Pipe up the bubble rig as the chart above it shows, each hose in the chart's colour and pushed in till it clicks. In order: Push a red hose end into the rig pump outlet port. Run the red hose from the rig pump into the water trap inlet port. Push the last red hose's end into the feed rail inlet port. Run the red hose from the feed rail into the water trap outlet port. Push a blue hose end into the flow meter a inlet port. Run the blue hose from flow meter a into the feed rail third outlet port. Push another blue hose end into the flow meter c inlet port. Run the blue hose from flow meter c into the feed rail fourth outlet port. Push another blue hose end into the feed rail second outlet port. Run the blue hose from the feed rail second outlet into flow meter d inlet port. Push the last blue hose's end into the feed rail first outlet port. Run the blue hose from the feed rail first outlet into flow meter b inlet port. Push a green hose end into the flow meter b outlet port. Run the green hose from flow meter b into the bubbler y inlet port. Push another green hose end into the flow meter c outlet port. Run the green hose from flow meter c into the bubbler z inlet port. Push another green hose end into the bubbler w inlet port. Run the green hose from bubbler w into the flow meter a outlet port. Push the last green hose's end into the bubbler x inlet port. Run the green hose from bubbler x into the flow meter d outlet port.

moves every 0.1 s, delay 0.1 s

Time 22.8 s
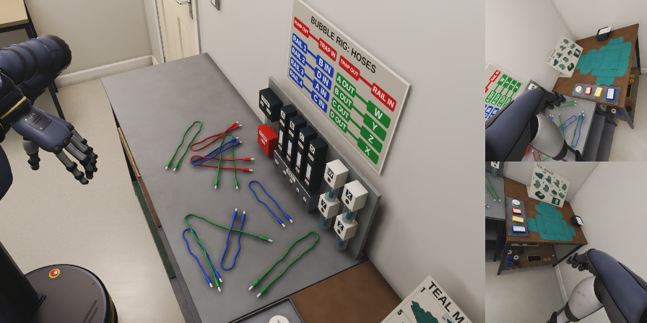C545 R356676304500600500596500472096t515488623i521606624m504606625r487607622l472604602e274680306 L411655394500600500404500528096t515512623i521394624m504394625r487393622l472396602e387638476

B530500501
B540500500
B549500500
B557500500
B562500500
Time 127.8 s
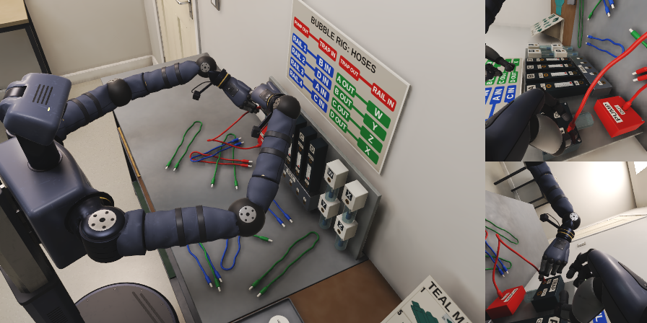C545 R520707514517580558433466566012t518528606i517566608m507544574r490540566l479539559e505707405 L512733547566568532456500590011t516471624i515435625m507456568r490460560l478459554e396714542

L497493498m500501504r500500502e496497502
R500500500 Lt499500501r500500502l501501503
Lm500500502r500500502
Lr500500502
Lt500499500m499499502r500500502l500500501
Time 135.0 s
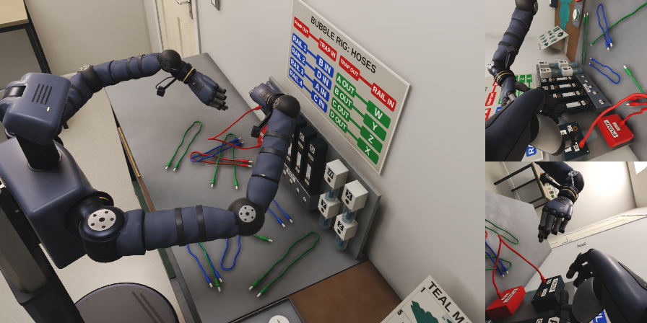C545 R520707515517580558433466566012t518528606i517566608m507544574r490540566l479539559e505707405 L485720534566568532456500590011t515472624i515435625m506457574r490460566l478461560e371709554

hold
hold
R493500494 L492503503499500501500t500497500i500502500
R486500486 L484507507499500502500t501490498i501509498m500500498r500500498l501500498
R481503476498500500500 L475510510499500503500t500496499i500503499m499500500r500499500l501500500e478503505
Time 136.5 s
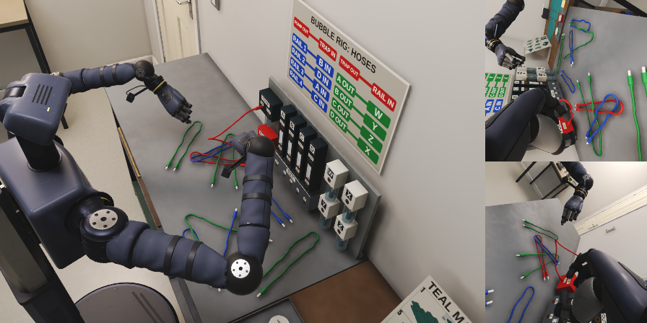C545 R505729474518594529445485582012t518528606i517566608m507544574r490540566l479539559e503710367 L451748546552582525456500590010t515471625i516436626m506457574r490460566l479461560e340718556

R493527461489507504500 L496547499498500506500
R494524466490506504500 L497541499498500505500
R495519472492505503500 L497532499498500504500
R496514481494503503500 L498523500499500503500
R497509488496502502500 L499515500
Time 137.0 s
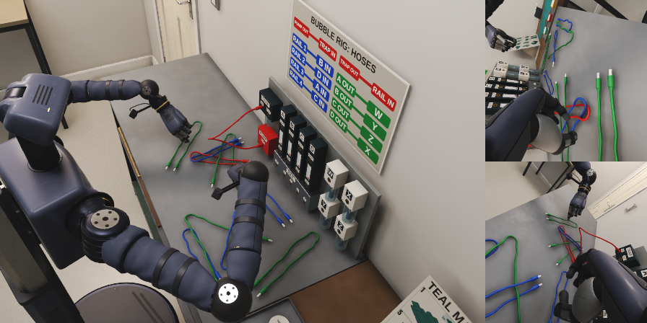C545 R502742454514599510455498589012t518528606i517566608m507544574r490540566l479539559e497710352 L448770546544587521456500590010t515471625i516436626m506457574r490460566l479461560e341725555

R499504494 L500507500
R500501498
L500500500
hold
L501501499t500498500i500501500
L506506496t501491498i501507498m500500499r500500499l500500499
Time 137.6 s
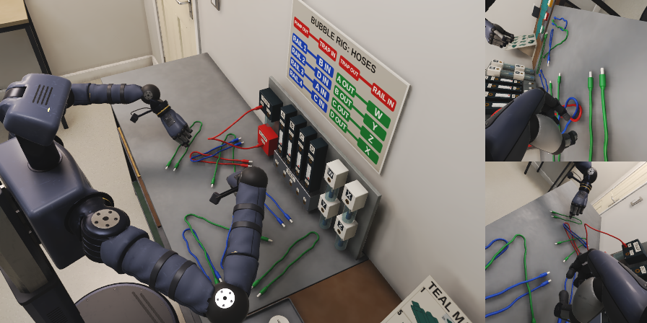C545 R501745450513599506456500590012t518528606i517566608m507544574r490540566l479539559e495710350 L448775546543588521456500590010t515471625i516436626m506457574r490460566l479461560e341727554

L511512493t500497500i500502500m499500500r500499500l500499500e511504499
L513517494t501492498i501508498m500500499r500500499l500500499e514505499
L512519496t499502501i499498501m500500501r500500501l500500501
L508516498
L504509500i499496501
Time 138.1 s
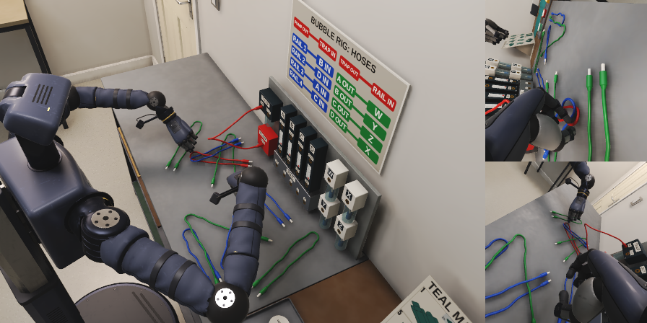C545 R501745450513599506456500590012t518528606i517566608m507544574r490540566l479539559e495710350 L453781544542588521456500590000t516464623i516442624m506457574r490460566l479461559e346730554

L500504501500500500500
hold
Ll500500499
hold
Lt500494500i500504500
Li500505500
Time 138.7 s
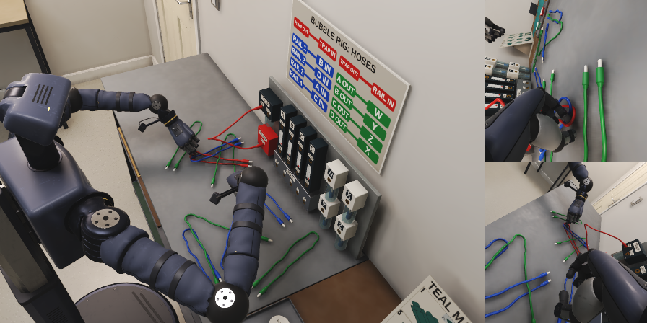C545 R501745450513599506456500590012t518528606i517566608m507544574r490540566l479539559e495710350 L454784544542588521456500590005t515468625i515439625m506457575r490460566l478461559e347731554

Lt500494500i500505500
Lt500494500i501505500
Lt500494500i501506500
Lt500492499i501507499
Lt500492499i501508498
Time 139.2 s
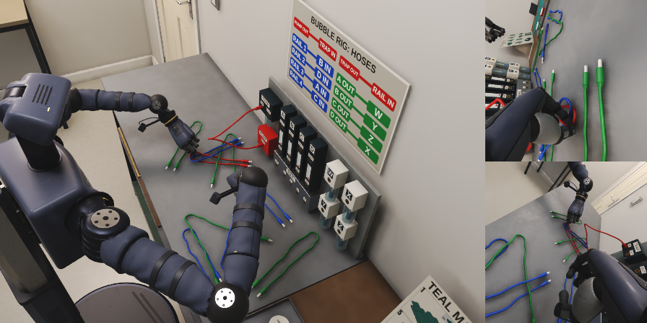C545 R501745450513599506456500590012t518528606i517566608m507544574r490540566l479539559e495710350 L454784544542588521456500590000t515461626i516444627m506457575r490460566l478461559e347731554

Lt500493498i501507498m500500499
Lt501488496i502513496m500500498r500500498l501500499
Lt502481494i504520493m500500497r500500497l501500497
Lt502479493i504522492m500500497r500500497
Lm500500497r500500497l501500497
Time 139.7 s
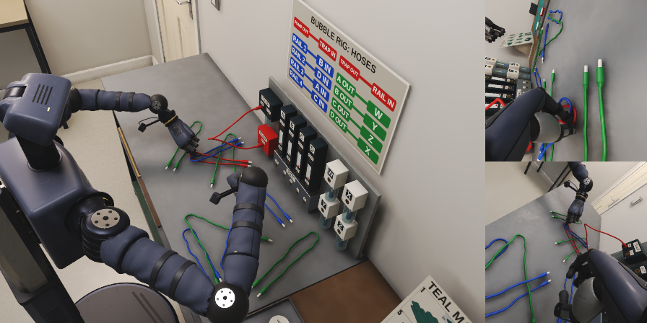C545 R501745450513599506456500590012t518528606i517566608m507544574r490540566l479539559e495710350 L454784544542588521456500590000t518461626i521445627m506457572r490460564l479461557e347731554

Lm500500497r500500497
Lm500500497r500500497l500499498
Lm500500497r500500497l500500498
Lm500500497l500500498
Lm500500497r500499497l500499498
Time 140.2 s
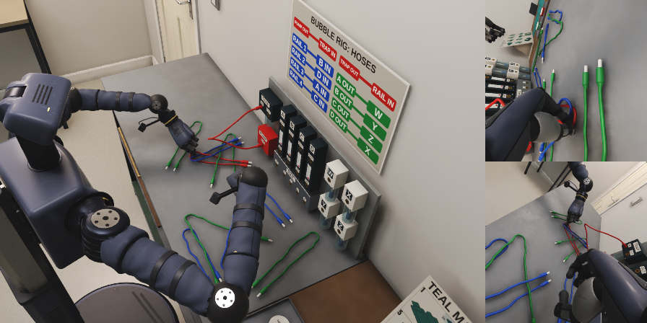C545 R501745450513599506456500590012t518528606i517566608m507544574r490540566l479539559e495710350 L454784544542588521456500590000t515461626i516445626m506456567r490460559l479461553e347731554

Lt502476491i504523491m500500497
L496499500t502471489i505528488l500499499
L491498501t503470488m500499498r499499499l500499499
L482496502i505528487
L474494503i505529487m500499499r500499499l500499499
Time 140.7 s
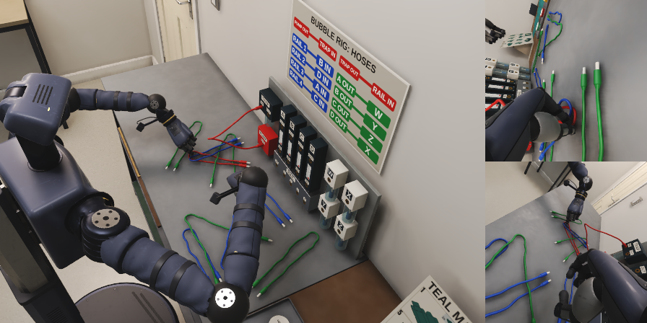C545 R501745450513599506456500590012t518528606i517566608m507544574r490540566l479539559e495710350 L451783544542588521456500590000t515461626i517445626m506456563r490459557l478459552e346731554

L468493503r500499499
L466493503t503470488
L466493503r500499499
L467492503
L468491502
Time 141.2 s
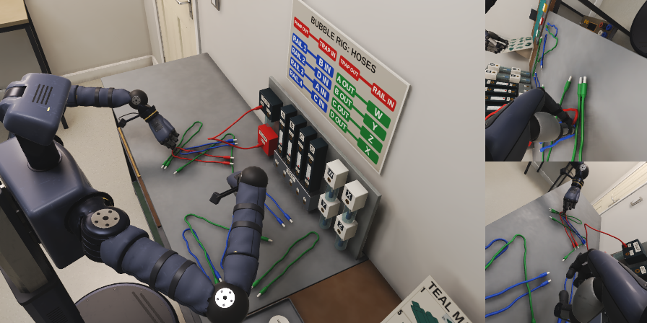C545 R501745450513599506456500590012t518528606i517566608m507544574r490540566l479539559e495710350 L434780546543588521456500590000t515460626i516445627m506455563r490457556l478458551e330726553

L469488501
L474482499
L481475497
L490470494
L498468493e495487500
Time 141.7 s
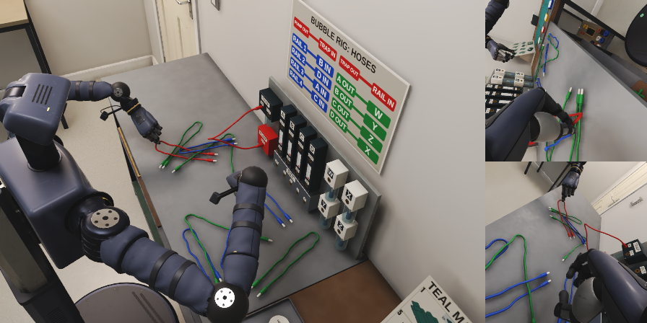C545 R501745450513599506456500590012t518528606i517566608m507544574r490540566l479539559e495710350 L420770545543588521456500590000t515460626i516445627m506455563r490457556l478458551e315719549

L503467492
L505467491
L506468491
L506467491
L506468491
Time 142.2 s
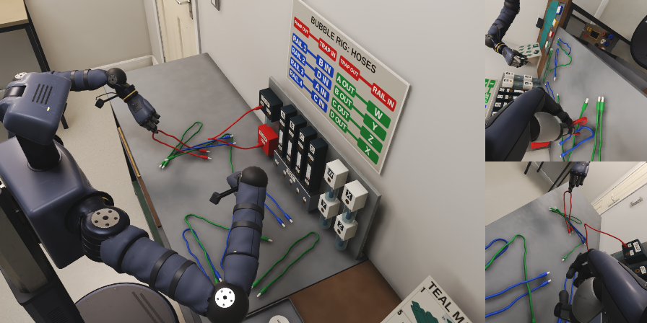C545 R501745450513599506456500590012t518528606i517566608m507544574r490540566l479539559e495710350 L422752540542588521456500590000t515460626i516445627m506455563r490457556l478458551e316714550

L506467491
L506467492
L506468492
L506468492
L506469491e514490505
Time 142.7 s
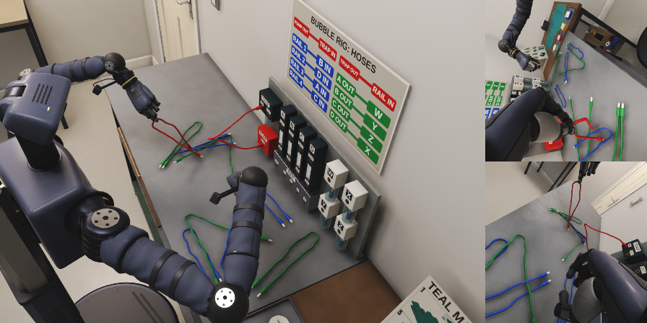C545 R501745450513599506456500590012t518528606i517566608m507544574r490540566l479539559e495710350 L425735536542588521456500590000t515460626i516445627m506455563r490457556l478458551e321712553

L505474493
L503482495
L501491498
hold
L500500500
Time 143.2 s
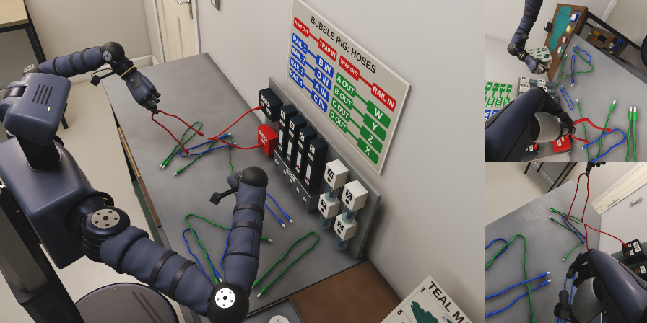C545 R501745450513599506456500590012t518528606i517566608m507544574r490540566l479539559e495710350 L427725533542588521456500590000t515460626i516445627m506455563r490457556l478458551e326708554

hold
hold
hold
hold
hold
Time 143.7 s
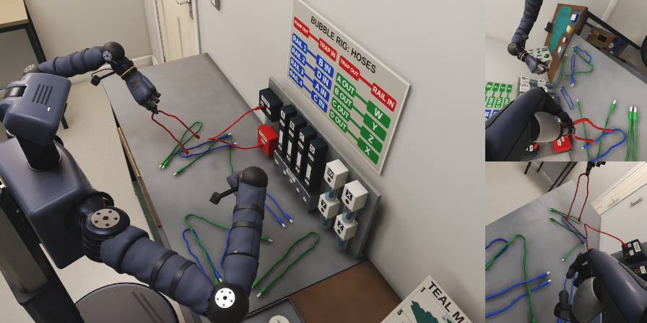C545 R501745450513599506456500590012t518528606i517566608m507544574r490540566l479539559e495710350 L427725533542588521456500590000t515460626i516445627m506455563r490457556l478458551e326709554

hold
hold
hold
hold
hold
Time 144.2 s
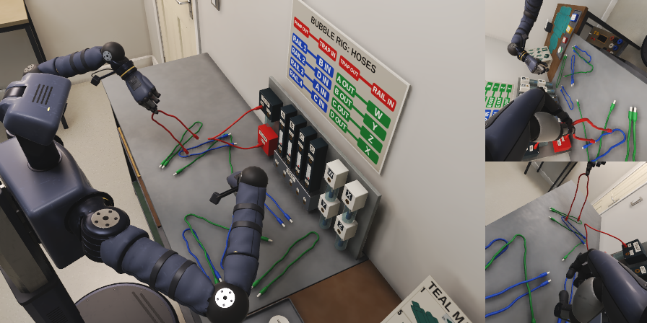C545 R501745450513599506456500590012t518528606i517566608m507544574r490540566l479539559e495710350 L427725533542588521456500590000t515460626i516445627m506455563r490457556l478458551e326709554

L500495495
L500489488
L500483480
L502480473
L507483467
L514490463
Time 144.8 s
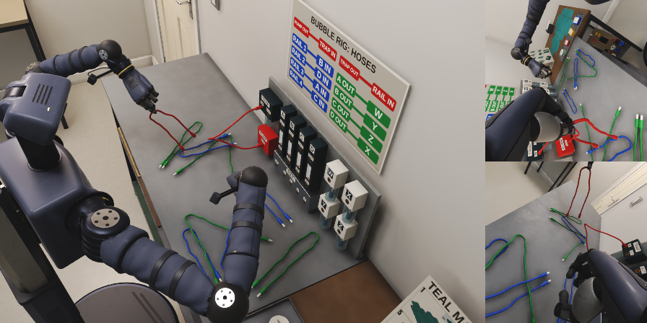C545 R501745450513599506456500590012t518528606i517566608m507544574r490540566l479539559e495710350 L428719525542588521456500590000t515460626i516445627m506455563r490457556l478458551e330706555

L519498462e532491504
L522503463
L523505464
L522506464
L521509464499501500500
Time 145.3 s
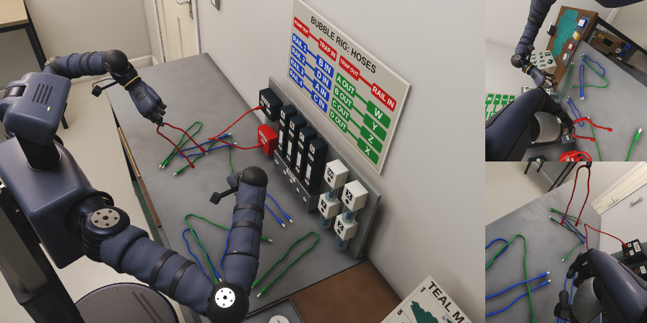C545 R501745450513599506456500590012t518528606i517566608m507544574r490540566l479539559e495710350 L438717506542588521456499590000t515460626i516445627m506455563r490457556l478458551e347703557

L519514465498501499500
L513523470497501499500e523508497
L506531477495502499500e510514499
L499537485494502499500
L494540492494502499500
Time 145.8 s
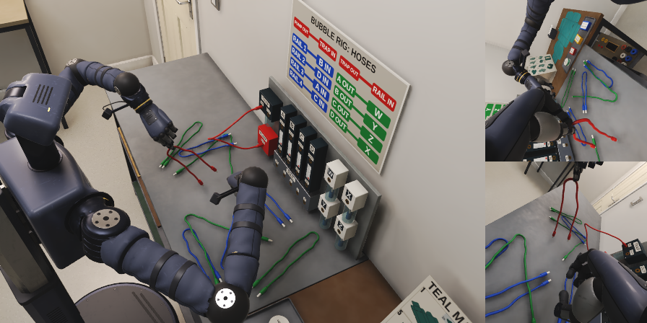C545 R501745450513599506456500590012t518528606i517566608m507544574r490540566l479539559e495710350 L446728489543589516458504591000t515460626i516445627m506455563r490457556l478458551e362705556

L491541496493503500500
L490542497493503500500
L490542497492503499500
L490542497491503499500
L490542498491502499500
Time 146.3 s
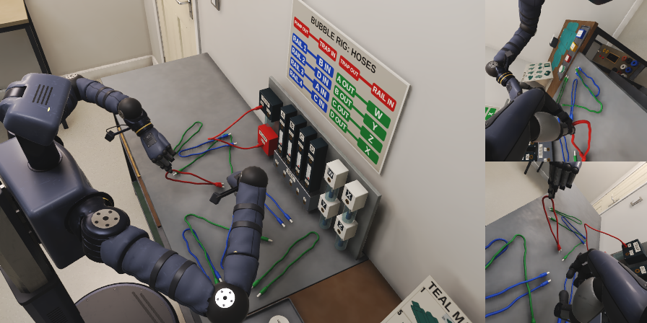C545 R501745450513599506456500590012t518528606i517566608m507544574r490540566l479539559e495710350 L442752485544590501463518591000t515460626i516445627m506455563r490457556l478458551e351724555

L490542498490502499500
L490542498489502499500e476521493
L490541498488502499500
L491537498489502499500
L493531498491502499500
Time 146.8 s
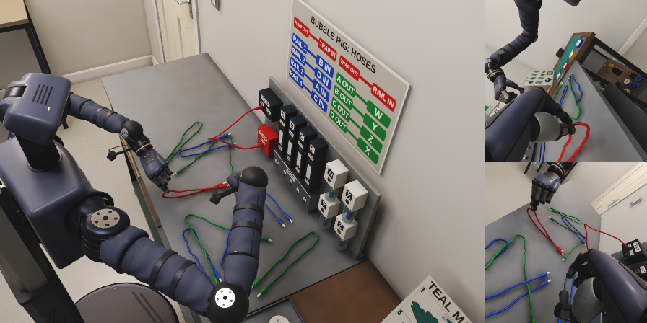C545 R501745450513599506456500590012t518528606i517566608m507544574r490540566l479539559e495710350 L437774483545587481467536587000t515460626i516445627m506455563r490457556l478458551e339737551

L495522499494502499500
L497514500496501499500
L499509501
hold
hold
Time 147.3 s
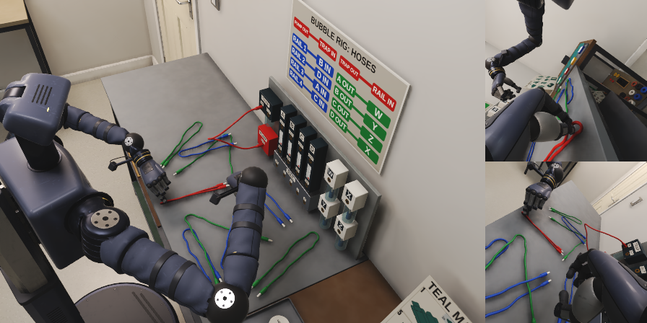C545 R501745450513599506456500590012t518528606i517566608m507544574r490540566l479539559e495710350 L435782482547584472469545584000t515460626i516444627m506455563r490457556l478458551e336742548

L500500501
hold
hold
L500499499
hold
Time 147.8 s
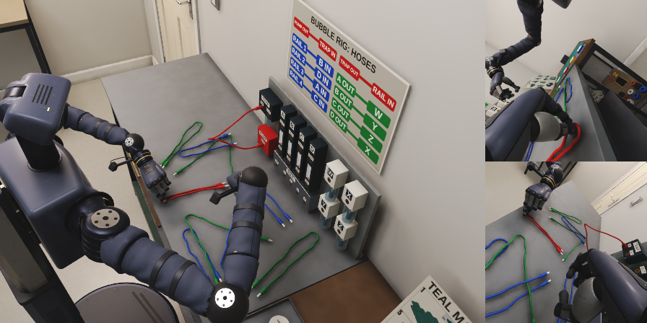C545 R501745450513599506456500590012t518528606i517566608m507544574r490540566l479539559e495710350 L435783482546584473469544584000t515460626i516445627m506455563r490457556l478458551e336742548

L500499500
hold
hold
hold
hold
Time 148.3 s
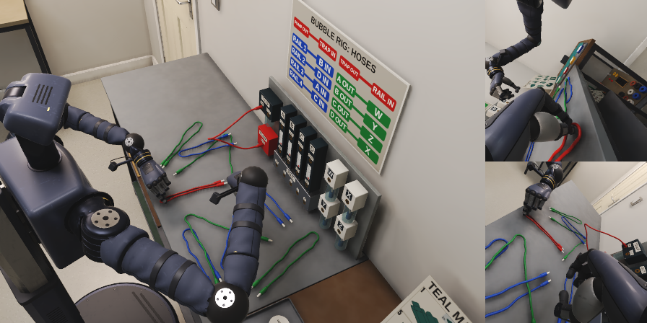C545 R501745450513599506456500590012t518528606i517566608m507544574r490540566l479539559e495710350 L435783482546584473469544584000t515460626i516445627m506455563r490457556l478458551e336742548

hold
hold
Lt502476491i504524490m500500501r500500501l500501501
Lt501494496i501507496m500501505r500501504l501502503
Lt500511499i499491499m500502508r500502508l501502504
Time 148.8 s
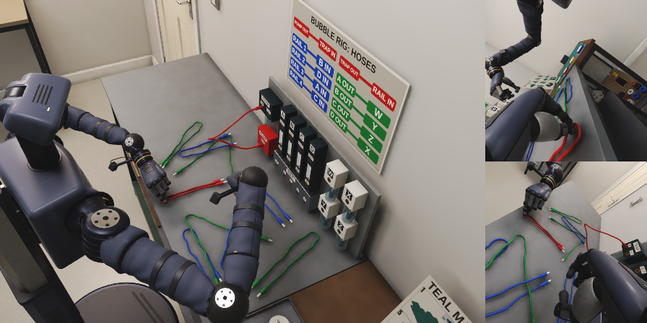C545 R501745450513599506456500590012t518528606i517566608m507544574r490540566l479539559e495710350 L435783482546584473469544584000t515460626i517444627m506455564r490457556l478459551e336742548

Lt500515498i499488498m500500506r500501505l501502507
Lt500517499i499486499m500500503
Lt500508500i499493500m500500502r500500502
Lm500500502
Li500501500m500500502r500500502l500500501
